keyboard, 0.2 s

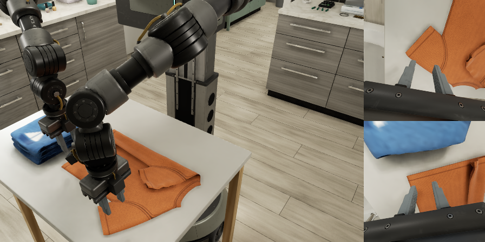R -345 624 756, 6 100 7, 60 -9 79, 33. L -169 623 524, 5 100 6, 60 -8 79, 37. Base. Camera 702, 0 58 82, 100 0 0

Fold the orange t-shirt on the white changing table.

R> a6 f19 s7 k1 j1 L> a6 f19 s8 k1 j1
